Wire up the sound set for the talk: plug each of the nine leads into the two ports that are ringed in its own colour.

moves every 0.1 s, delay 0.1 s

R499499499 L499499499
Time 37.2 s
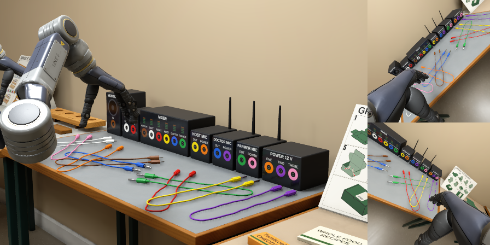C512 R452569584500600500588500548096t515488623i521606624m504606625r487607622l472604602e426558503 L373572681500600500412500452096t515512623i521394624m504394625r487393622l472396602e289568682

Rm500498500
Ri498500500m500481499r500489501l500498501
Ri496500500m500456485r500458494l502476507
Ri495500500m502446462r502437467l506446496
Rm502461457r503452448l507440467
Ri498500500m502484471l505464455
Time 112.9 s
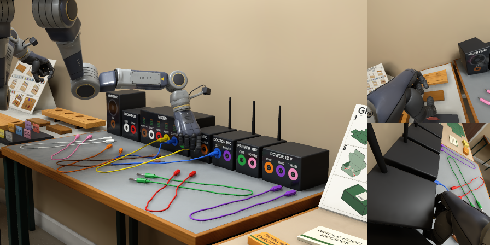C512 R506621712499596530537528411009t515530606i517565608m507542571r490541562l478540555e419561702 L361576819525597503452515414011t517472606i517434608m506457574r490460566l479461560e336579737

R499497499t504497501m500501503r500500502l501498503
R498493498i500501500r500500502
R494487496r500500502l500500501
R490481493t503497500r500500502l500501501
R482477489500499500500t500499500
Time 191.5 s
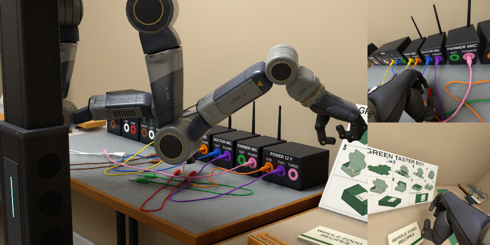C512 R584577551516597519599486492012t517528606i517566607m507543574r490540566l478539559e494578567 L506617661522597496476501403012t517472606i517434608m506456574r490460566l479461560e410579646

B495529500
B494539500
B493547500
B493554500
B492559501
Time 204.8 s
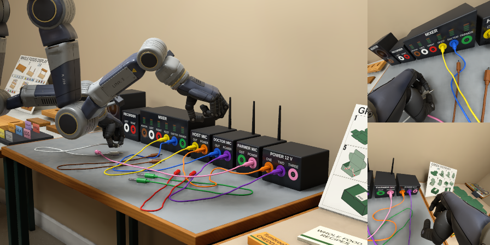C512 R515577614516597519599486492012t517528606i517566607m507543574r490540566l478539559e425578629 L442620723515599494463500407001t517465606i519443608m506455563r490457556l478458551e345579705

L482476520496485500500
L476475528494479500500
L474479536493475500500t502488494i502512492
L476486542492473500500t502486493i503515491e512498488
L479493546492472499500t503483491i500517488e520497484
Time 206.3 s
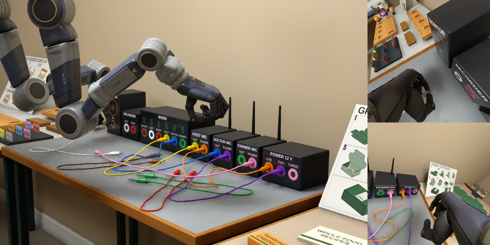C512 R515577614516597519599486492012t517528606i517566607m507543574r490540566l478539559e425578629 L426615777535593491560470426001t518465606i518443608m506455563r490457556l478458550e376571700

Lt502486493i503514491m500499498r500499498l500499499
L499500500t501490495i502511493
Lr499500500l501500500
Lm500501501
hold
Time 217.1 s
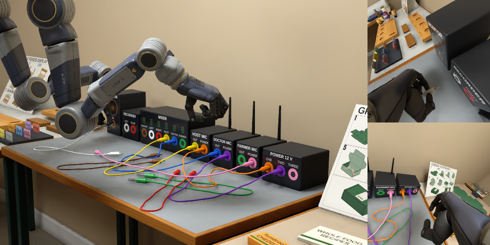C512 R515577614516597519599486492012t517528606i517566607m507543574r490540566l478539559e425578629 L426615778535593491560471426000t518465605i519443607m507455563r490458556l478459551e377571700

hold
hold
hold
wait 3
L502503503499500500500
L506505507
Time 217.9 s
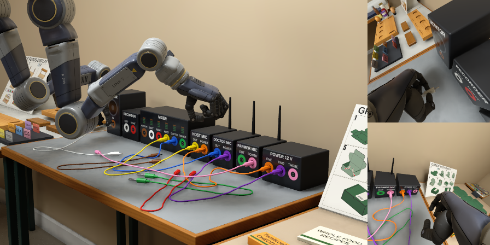C512 R515577614516597519599486492012t517528606i517566607m507543574r490540566l478539559e425578629 L426615777534593491561471426000t518465605i519443607m507455563r490458556l478458551e378571700

L512508512500499500500
L517510516
L518509516500499500500
L515507514
L509504509500499500500
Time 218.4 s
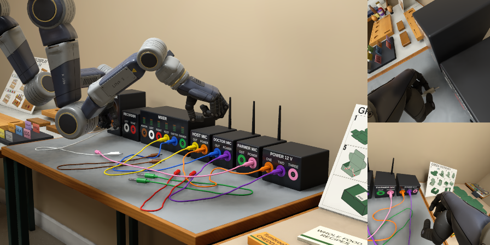C512 R515577614516597519599486492012t517528606i517566607m507543574r490540566l478539559e425578629 L435620784534594490562470427000t518465605i519443607m507455563r490458556l478458551e387566707

L504501505
L503499504
L504499504
L505499504499498500500
L505499504499495501500
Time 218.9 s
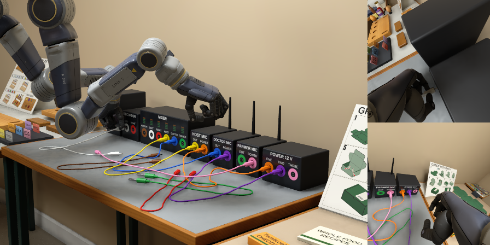C512 R515577614516597519599486492012t517528606i517566607m507543574r490540566l478539559e425578629 L438621787534594490562470428000t518465605i519443607m507455563r490458556l478458551e391563710

L505499504499493502500
L506499504499492502500
L506499504498492502500
L507498505498492501500
L509498506499492501500
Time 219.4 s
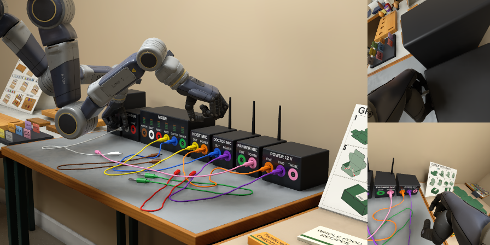C512 R515577614516597519599486492012t517528606i517566607m507543574r490540566l478539559e425578629 L440621788531595492573470438000t515464605i519443608m507455563r490458556l478458551e396559714

L510498507500493501500
L509498506
L509498506
hold
hold
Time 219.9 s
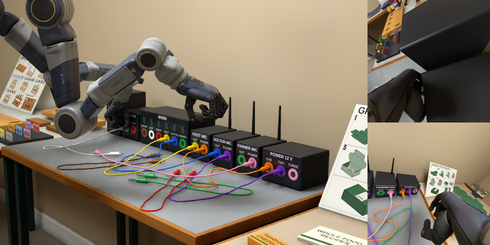C512 R514576614516597519599485492012t517528606i517566607m507543574r490540566l478539559e425578629 L442621790530595494578471445000t513463605i519442608m507455563r490458556l478458551e398556718

L508498505
hold
R500500502
R496502506 L503499503500500499500
R491505513 L499500501t507483490i504519488r500499500
R484508523500499501500 L499500501499500500500t502494497i501507497r500499500
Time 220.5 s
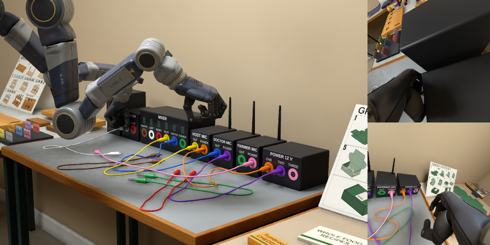C512 R513578616516597519599486492012t517528606i517566607m507543574r490540566l478539559e422578630 L441621790531595494578471445000t513464605i519443608m507455563r490458556l478458551e398557717

R475510532500498501500 Lt499500500i500499500r500501500
R467513540500498501500 L499498500t500502500i500498500r500501500
R463515545500498502500 L497494499t500503500i500498500
R462515547500497502500 L494488496t501504499i500497499e502500491
R462515546501497502500 L490482492t502506500i499494499m500501505r500500503l500501501
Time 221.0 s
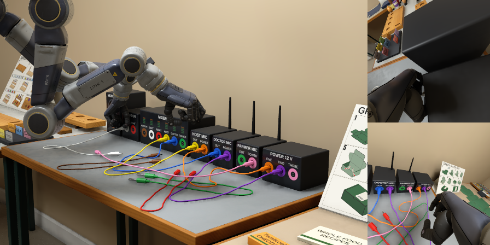C512 R496585638512597519599489496012t517528606i517566607m507543574r490540566l478539559e397578630 L441618790531595493578471445005t512467605i518439608m507455563r490458556l478458551e398557715

R461514546501496502500 L482477487501502501500t504505501m500502507r500501503l501502505
R461512547501495502500 L474475485501506501500t504503502m500502507r500501507l500502504
R462510547501494502500 L464476486502512502500m500500506r500500505l501502506
R462509548500493502500 L455478488503518503500m500499504r500500503
R462509548500492502500e488492486 L448479492505524504500t501500500m500499503r500500502l501500503
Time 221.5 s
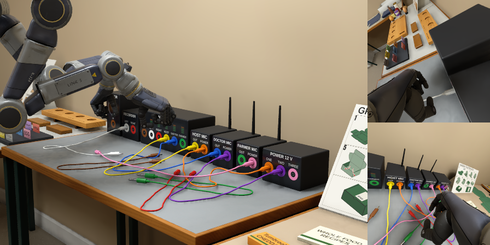C512 R476592664506598521600492506012t517528606i517566607m507543574r490540566l478539559e380572620 L424606783527596492569475432012t516472606i517434607m507457573r490459563l479461558e387566703

R462508548500492502500e494495489 L444479496507529504500r500500502
R461509548500493502500e502499490 L443478501508530503500r500500502l500500501
R461510548500492502500 L444476506509530502500
R463513547500491502500 L446474512510528502500r500501501
R464516546501491502500 L448473515511526501500
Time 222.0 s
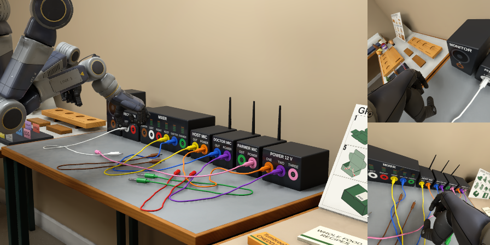C512 R455597691500598521598495521012t517528606i517566607m507543574r490540566l478539559e382572616 L394593785518598496523491403012t517472606i517434607m507456574r490459565l478461559e352578704

R465521545500490502500 L449472517511523500500
R465524544500489502500 L450472517511519499500
R466525543500489502500 L455474516510513498500e459495501
R467525542500489502500 L462478513509509498500e470495499
R470523538500490502500 L474484509506506498500e483496498
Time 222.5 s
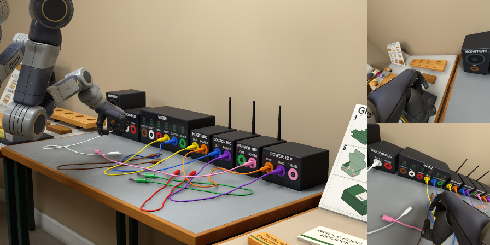C512 R436610716493598520592499540012t517528606i517566607m507543574r490540566l478539559e398577619 L369579795520598509492511401012t517472606i517434607m507456574r490460566l478461559e327577707

R474520532500491502500 L484491505504503498500e492498498
R482514523501493501500 L493495502e496499499
R489508513501496501500 L497498500e499500500
R494503505
hold
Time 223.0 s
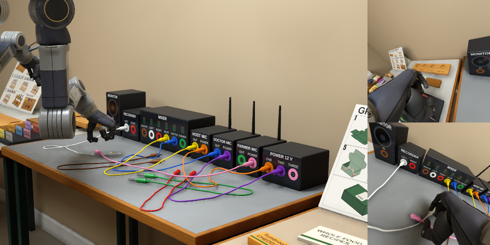C512 R427618727489598519587500549012t517528606i517566607m507543574r490540566l478539559e414579626 L365577797522597512490514402012t517472606i517434607m507456574r490460566l478461559e325576707

R500499499
R501499499500500500500
hold
R500499499
hold
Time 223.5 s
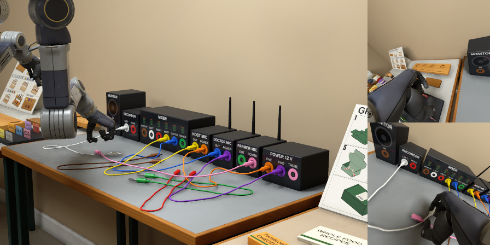C512 R427617727489598519587500549012t517528606i517566607m507543574r490540566l478539559e414579626 L365577797522597512490514402012t517472606i517434607m507456574r490460566l478461559e325576707

L500499498
L501499497
hold
hold
hold
R498503501
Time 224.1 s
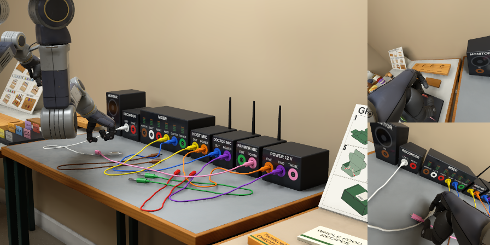C512 R427617727489598519587500549012t517528606i517566607m507543574r490540566l478539559e414579626 L365577797522597512490514402012t517472606i517434607m507456574r490460566l478461559e325576706

R496507503
R495513506500499500500
R493517508
R494517507501499500500
R496515504
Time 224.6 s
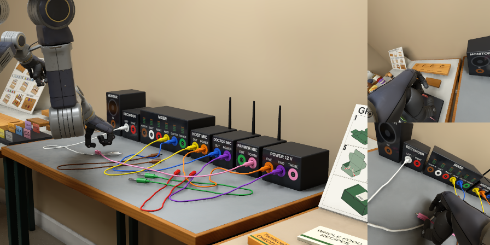C512 R425625731489598519587500550012t517528606i517566607m507543574r490540566l478539559e420579629 L365577797522597512490514402012t517472606i517434607m507456574r490460566l478461559e325576706

R498512501
R499510499
R499507499
R500504499t500504500i500496500
R500502499t500505500
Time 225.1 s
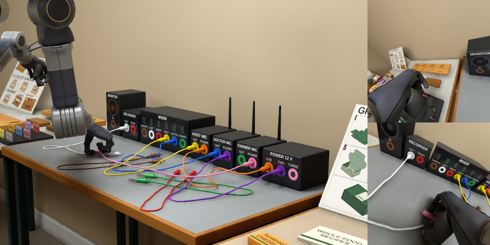C512 R424630732489598519587500550011t517528606i517565608m507543574r490540566l478539559e420579630 L365577797522597512490514402012t517472606i517434607m507456574r490460566l478461559e325576706

Ri500495500
Ri500495500
Ri500495500
Rt500502500i500495500
Rt500503500i500501500
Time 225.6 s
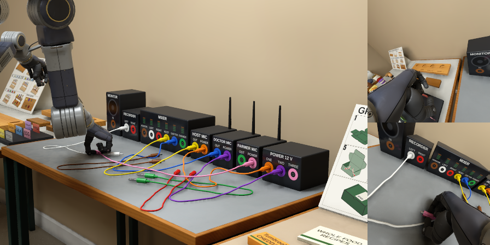C512 R424630731489598519587500550003t517532606i518558608m507543574r490540566l478539559e420579630 L365577797522597512490514402012t517472606i517434607m507456574r490460566l478461559e325576706

Rt501504498i501495497
Rt502514493i503486492m500500498r500500498l501500498
Rt503522486i505478485m500500497r500500497
R500499499t503524484i505477483m500500497r500500497l501501497
R500497499t503524484m500500497r500500497
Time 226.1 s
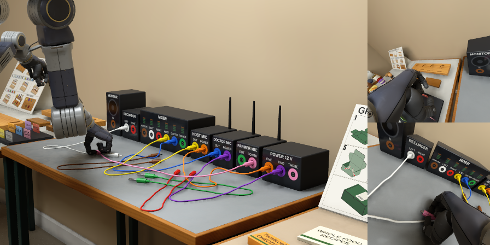C512 R424630731489598519587500550000t518535605i519557607m507543571r490540563l479540557e420579630 L365577797522597512490514402012t517472606i517434607m507456574r490460566l478461559e325576706

R500493499m500500497r500500497l500500498
R500486498i505476482m500500497r500500497l500500498
R501478497500501500500t502524484m500500497r500500497l500500498
R504471493500504500500
R509467488499507501500m500500497r500501497l500501498
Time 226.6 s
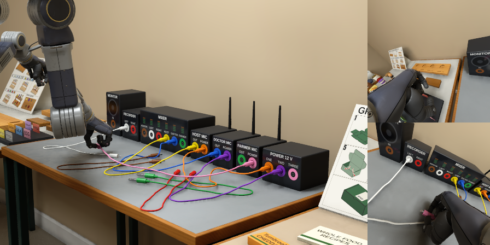C512 R425621730490598519588500548000t518536606i519557608m507543567r490540559l479540554e419579629 L365577797522597512490514402012t517472606i517434607m507456574r490460566l478461559e325576706

R516466480499512502500
R521466473499517502500
R524467468499520502500m500501498r500501499l500501499
R527467466499522502500
R528468465499523503500
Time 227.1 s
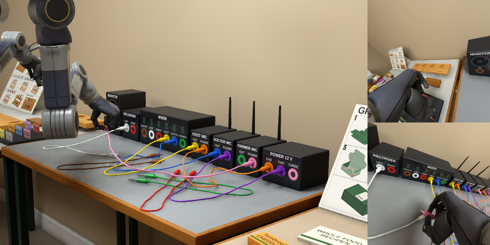C512 R437602716492597521598504518000t518536606i519557608m507544563r490542557l478542551e414579626 L365577797522597512490514402012t517472606i517434607m507456574r490460566l478461559e325576706

R529469465499523503500m500501499r499501499
R529472464500522502500
R529476463500521502500
R530483462500520503500
R532489461500519503500
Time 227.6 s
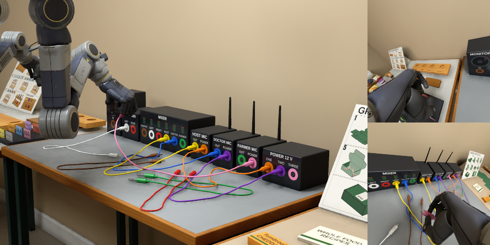C512 R453589697495597524597510478000t518536606i519557608m507545562r490542556l478542551e413579626 L365577797522597512490514402012t517472606i517434607m507456574r490460566l478461559e325576706

R534495459500517503500
R534498458501516503500
R534500457501516503500
R534500457501516503500
R534500458501516502500
